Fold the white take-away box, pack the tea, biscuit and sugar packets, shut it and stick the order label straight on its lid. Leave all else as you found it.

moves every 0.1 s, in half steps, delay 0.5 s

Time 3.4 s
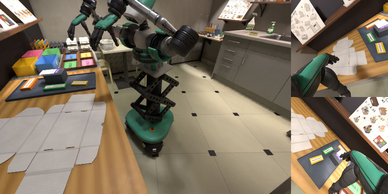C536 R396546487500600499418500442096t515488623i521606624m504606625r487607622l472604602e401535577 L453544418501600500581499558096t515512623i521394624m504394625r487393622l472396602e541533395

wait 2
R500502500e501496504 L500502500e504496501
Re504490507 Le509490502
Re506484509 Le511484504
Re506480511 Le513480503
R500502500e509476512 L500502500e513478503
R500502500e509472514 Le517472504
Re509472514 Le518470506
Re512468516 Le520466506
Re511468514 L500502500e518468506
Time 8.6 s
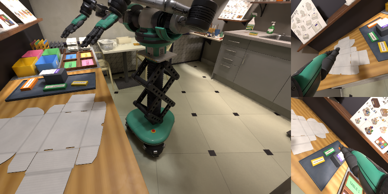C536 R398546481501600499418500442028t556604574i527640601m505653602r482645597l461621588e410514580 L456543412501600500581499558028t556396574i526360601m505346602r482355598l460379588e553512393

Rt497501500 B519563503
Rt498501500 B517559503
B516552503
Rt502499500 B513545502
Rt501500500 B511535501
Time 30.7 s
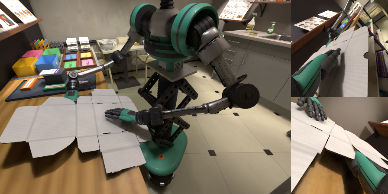C536 R404627389501594466523466409029t556604574i527643597m505653602r482645597l460621587e454583485 L473628371459591509578540451027t557398576i527362602m505350605r482355597l460376584e591574356

R516484486488494492500 Li498505506r500505507
R526466488491492496500 Li498506507m497507509r499506508l500501501
R537456492496490499500 Lm497510512r499507509l500501501
R544456497500488500500t502501497 Li498507508m497511512r499506507l500502502
R552466503504488501500t504500497 Li498507508m496510511r499507508l500503503
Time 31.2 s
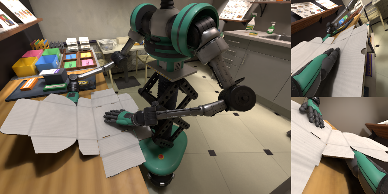C536 R405629387507591459521458412029t556604575i527643597m505653602r482645597l460621587e454583483 L474631371476595519585530456034t555396575i527354593m505342596r483351592l460375583e586575353

R555476507506490501500t505500496 Li498508509m496510512r499507509l500503503
R559490516509494502500t507499497l500503496 Lm496512513r499508509
R558500522511496504500t509498497 Li498508509m496511512l501503503
R552510526511498504500 Lm496512512r499507508
R544518523508498507500t509498499l499502498 L506526499i499508509m496513513r500509510l501503503
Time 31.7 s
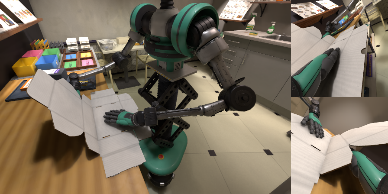C536 R413621385514587454526452417029t551604577i527643597m505653602r482645597l460621587e456584484 L474631371476595519585531456033t555396575i527354594m505343597r483351593l460376583e586575353

R535524519506498507500t508497500 Ll501503503
R530524514504498507500t507497501l499502498
R520520508t507497501l500500499 Lm496512513
Rt512495502 Li499507507m496512513r500509509
Rt515494502l500501499 Lm496513514
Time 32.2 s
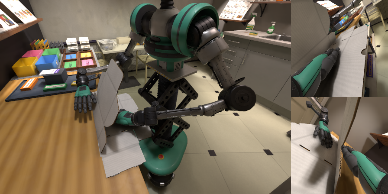C536 R427619390514591461531459414028t552606572i527643597m505653602r482645597l460622586e461588493 L474630372475595519584531456031t555396575i527356596m505344599r482353595l460378586e586575353

Rt516493503l500501499 Lm496514514r500509510l500501502
Rt517492503 Lm496513513r500509510
R508512498l500501498 Li498507507r500510510
Rt517491504 Lm496513513r499508508l500499500
Rt520490504 Lr499508508l500499499
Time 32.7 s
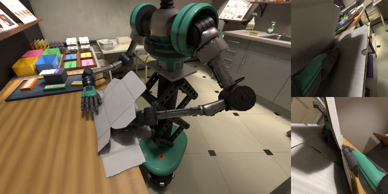C536 R432621393512592463531461413025t547608571i527643597m505653602r482645597l460622586e464589498 L474630372475595519584531456031t555396575i527357597m505345600r482354596l461379587e586575353

Rt520489504l500501499 Lm496514513r500510509
Rt521489505 Lr500510510
Li499506506l500499499
Rt522487504l500501498 Lm496515514r500510510
hold
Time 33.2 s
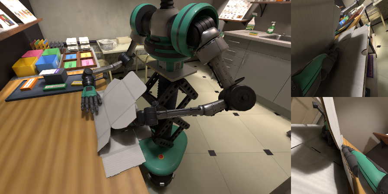C536 R432621393512592463531461413026t548607572i527643597m505653602r482645597l460623586e464589498 L474630372474595519584532456030t555396575i527357597m505345601r482354597l460379587e586575353

Rt520487504
Rt523486503l500501499 Lm496516515
Rt525484503 Lr500511511
Rt526483503l499502498 Lm495516515
Rt527483503l499501498
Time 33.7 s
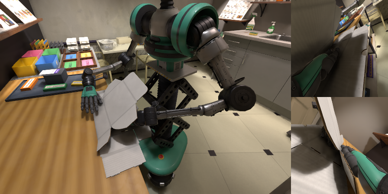C536 R432621393512592462530460413027t550606574i527643597m505653602r482645597l460623585e464589498 L474630372474595519584532456030t555396575i527357597m505345600r482355596l460377585e586575353

Rt527482502 Lm495517516
Rt523485502
Rt523485502l500501498 Li499505506r500511511
Rt523485502
Rt524485502 Lm495518516
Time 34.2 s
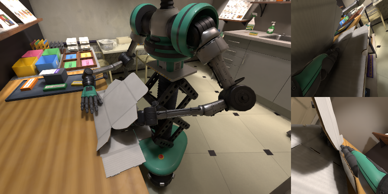C536 R432621392512592462530460413028t551606574i527643597m505653602r482645597l460623585e464589498 L474630372474595519584532456030t555396575i527357597m505346601r482355597l460377585e586575353

Rl500502498
Rt525485501 Li499504505r500511511
Rt524485501l500502497 Lm495518516r500511511
R509516502502494510500t524486501 Li499506506
Li499504504
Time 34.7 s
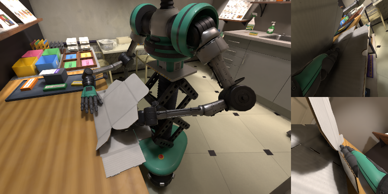C536 R432621392512592463529461413029t553605575i527643597m505653602r482645597l460621588e464589498 L474630372474595519584532456030t555396575i527357598m505346601r482355597l460377585e586575353

Rt523486501 Li498508507m495518517
Rl499502498 Li499505504
Li499504503
R511514504t522486502l499502497 Lm495518516
Rt522487502l500502498 Li499503504m495519516
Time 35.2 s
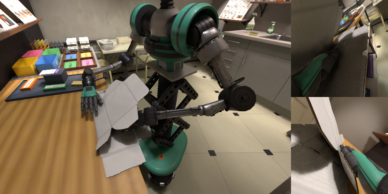C536 R431621392512592463530461413028t553605574i527643597m505653602r482645597l461622587e464589498 L474630372474595519584532456030t555396575i527357598m504346601r482355597l460377585e586575353

Rt520488502l500500499 Li499503504
Rt520488502l500499501
Rt522487502l500499501
Rt523488501
Rt523487501 Lm495519517r501511511
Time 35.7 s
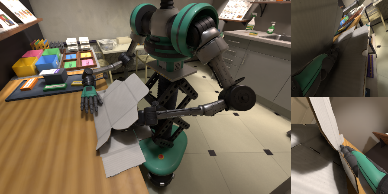C536 R432621392512592463530461413028t553605574i527643597m505653602r482645597l460623585e464589498 L474630372474595519584532456030t555396575i527358597m505346601r482355597l460377585e586575353

hold
Rt521488502 Li499503503
R509516502t524486502
Rt525486501
Rt525486501 Lm495520518
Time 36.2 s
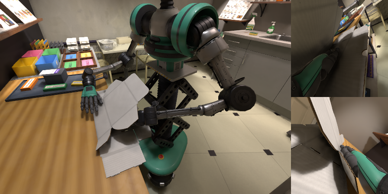C536 R432621393512592463530461413028t552605574i527643597m505653602r482645597l460623585e464589498 L474630372474595519584532456030t555396575i527357597m504346601r482355597l460377585e586575353

Rt520489502
Rt519490502 Li499503504
Lm495521518
Lr500512511
Rt519491502 Li499503503
Li499502502r500512511
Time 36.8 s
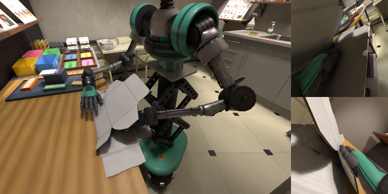C536 R432621392512592464530462413031t555603574i527643597m505653602r482645597l460623585e464589497 L474630372474595519584532456030t555396575i527357597m505346601r483355597l460377585e586575353

Rt518490501 Li499502502
Rt519489502 Lr500511511
Rt517490502
Rt517490501
Rt517490502
Rt517490502 Li500502502m495521518
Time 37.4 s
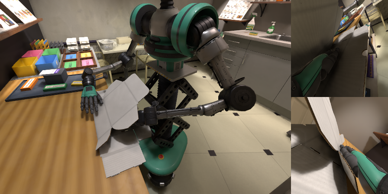C536 R432621392512592464530462413029t553604574i527643597m505653602r482645597l460623585e464589498 L474630372474595519584532456030t555396575i527357597m504346602r482356598l460377585e586575353

Rt516490502
Rt517490502
Rt517490503
Li500501502
Rt519489503 Lm494522518
Rt522487502
Rt524486502
Rt524486502 Li500501501
Rt524486502 Lm494522519
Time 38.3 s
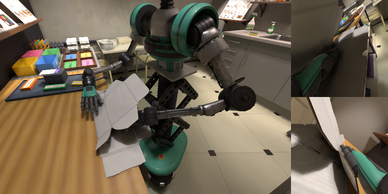C536 R432621392511592463530461413028t551606574i527643597m505653602r482645597l460623585e464589498 L474630372474595519584532456030t555396575i527357597m505346601r482355598l460377585e586575353

Li500501500
hold
hold
Rt521486503 Li499501501
Li499502502
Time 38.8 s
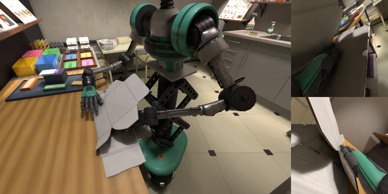C536 R432621392512592463530461413028t553605575i527643597m505653602r482645597l460623585e464589498 L474630372474595519584532456030t555396575i527357597m504346601r482355598l460377585e586575353

Rt522487502 Lr501511511
Rt523486501 Li500502503m494523519
Li500503503
Li500502503
Rt523485501 Li500501502
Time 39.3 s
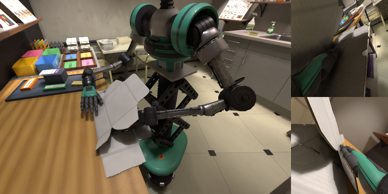C536 R432621392512592463530461413029t554604574i527643597m505653602r482645597l460623585e464589498 L474630372474595519584532456030t555396575i527357596m504346601r482355597l460377585e586575353

Rt524485501 Lr500511510
Li500501501
Rt522486502 Li499504503m494523519
Li500503503
Li500501501
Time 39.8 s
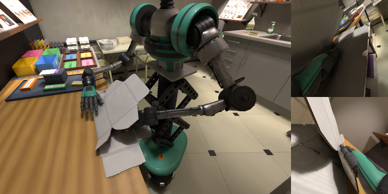C536 R432621392512592463530461413029t554605574i527643597m505653602r482645597l460623585e464589498 L474630372474595519584532456030t555396575i527357597m504346602r482355598l460377585e586575353

Rt523485502
Rt524485501
Rt526484501 Li500501501
Rt526483501 Lm495524519
hold
Rt525484501
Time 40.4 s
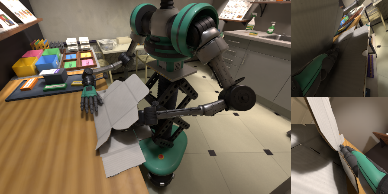C536 R432621392512592463530461413029t555604574i527643597m505653602r482645597l460623585e464589498 L474630372474595519584532456030t555396575i527357597m504346602r482356598l460377585e586575353

hold
Rt525484501
hold
Li500501500
Rt524485501
Rt523485501 Li500501501m494523520
Rt523486502
hold
Li500502502
Rt522486502 Li500501502m494523519r501510511
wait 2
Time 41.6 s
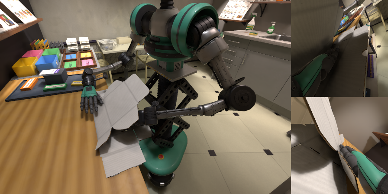C536 R432621392512592463529461413029t555604574i527643597m505653602r482645597l460623585e464589498 L474630372474595519584532456030t555396575i527357596m504346602r482356598l460377585e586575353

Li500501501
Lr500512511
Lm494523519
Rt523486501
Lm494524519r500510510
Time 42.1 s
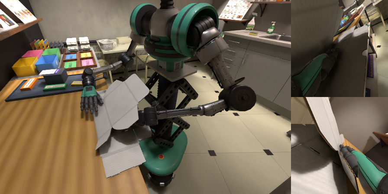C536 R432621392512592463530461413029t555604574i527643597m505653602r482645597l460623585e464589498 L474630372474595519584532456030t555396575i527357597m504346602r483355598l460377585e587575353

hold
hold
Lr500510510
Rt523486502 Lr500510509
Li500500501
Rt522486502
Rt522486503 Li500501500
Rt522486502 Li500502502r500510510
Li500501500
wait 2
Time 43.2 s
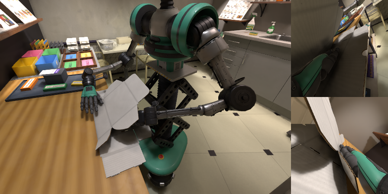C536 R432621392512592463530461413029t555604574i527643597m505653602r482645597l460623585e464589498 L474630372474595519584532456030t555396575i527356597m504346602r482355598l460377585e586575353

Li500501502
hold
Rt523486501 Li500501501
hold
Lm494525520
hold
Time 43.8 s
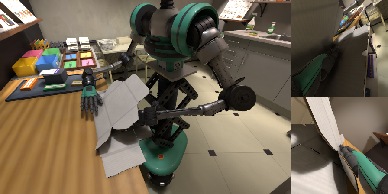C536 R432621392512592463530461413029t554604575i527643597m505653602r482645597l460623585e464589498 L474630372474595519584532456030t555396575i527357596m504346601r482355597l460377585e586575353

Rt522486502 Li500501502
Rt521487502 Lr501509510
Li500501501
hold
Rt521487502 Lr500510510
hold
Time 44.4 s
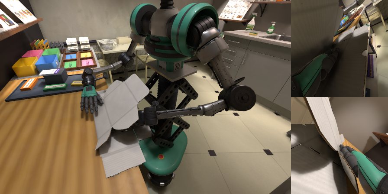C536 R432621392512592463530461413029t554604574i527643597m505653602r482645597l460623585e464589498 L474630372474595519584532456030t555396575i527357597m504346601r482355597l460377585e586575353

hold
Li500501502
hold
Rt520487502 Li500501501r500510509
hold
Lr500509509
Rt520488502
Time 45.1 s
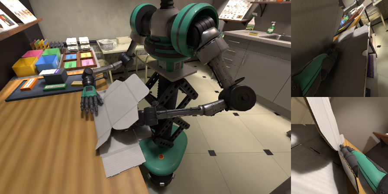C536 R432621392512592463530461413029t554604574i527643597m505653602r482645597l460623585e464589498 L474630372474595519584532456030t555396575i527357597m504346602r482355598l460377585e587575353

Rt517489503
Rt516490503
Rt519488502
Rt519488502 Lm494526521
hold
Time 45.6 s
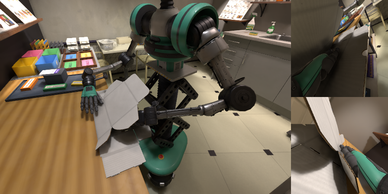C536 R432621392512592463530461413029t554605575i527643597m505653602r482645597l460623585e464589498 L474630372474595519584532456030t555396575i527357597m504346601r482355597l460377585e586575353

Rt518489502
Rt517490502
Rt520488502
Rt519488502
Rt516490503
Lm495526521
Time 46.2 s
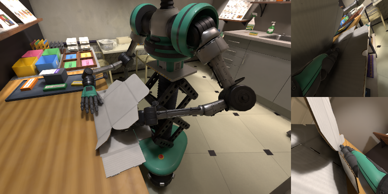C536 R432621392512592463530461413028t553605575i527643597m505653602r482645597l460623585e464589498 L474630372474595519584532456030t555396575i527357597m504346601r482355597l460377585e586575353

Rt517489502 Li499501501
Rt514491503
R504514501
R484502491498496502500t513492503 Lm495527521
R463490479493496497500 Li500501502
R447488472491498496500t509494502 Lm495527521r501510509
R443492471489498498500t504496502
R446500477491502498500t503497501 Li501500500
R451508482494504499500t503499498 Lr501510509
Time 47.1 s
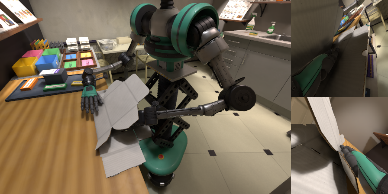C536 R432621392512592463531461413028t552605575i527643597m505653602r482645597l460623585e464589498 L474630372474595519584532456030t555396575i526357597m504346601r482355597l460377585e586575353

R455514489496506499500t496503498
R460516492496508499500t493506497 Lr501511510
R474512495t492506498
Rt495504498 Li500500499
Rt496502499
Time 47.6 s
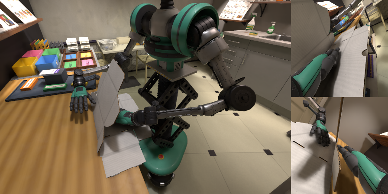C536 R421618387516589457530454416036t564597578i527643597m505653602r482645597l460623585e458586488 L474630372474595519584532456030t555396575i527357597m504347602r482356598l460377585e586575353

R498502498 Li499500500
Li500500501
R493504504 Lr501510511
R474506530 Lm495526521
R453506559502500502500 Li500499498r501510510
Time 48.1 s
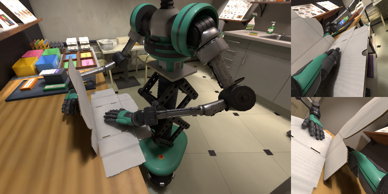C536 R413621385515587454526451417030t558603574i527643597m505653602r482645597l460623585e456584483 L474630372474595519584532456030t555396575i527356597m504347602r482356598l460377585e586575353

R443500578515508505500 Lr501509509
R444490581528516508500e479484566 Li500501500
R448482583542524514500 Li500500499
R450478582548528514500
R450476582548530516500 Li500499498
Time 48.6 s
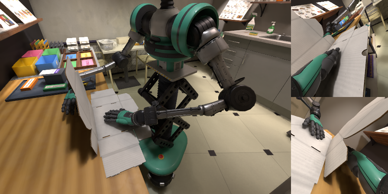C536 R411621388514587454526451417030t555604574i527643597m505653602r482645597l460623585e455584484 L474630372474595519584532456030t555396575i527356597m504347602r482355598l460377585e586575353

R457478579546528515500
R494490559530522506500 Li500499498
R533504538512516498500 Li500499497
R555514529503514493500 Li500499497
R559514526500512492500 Li500499497
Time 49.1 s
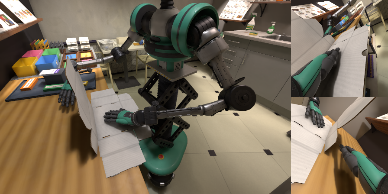C536 R397618410501598478515478404030t555604574i527643597m505653602r482645597l460623585e450579500 L474630372474595519584532456030t555396575i527357598m504347602r482355598l460377585e586575353

R559516526500512492500 Li500498496
R556514523500512492500 Li500498495
R551508501
R547502480 Li500498496
R546496478502500500500 Li500501501r501508509
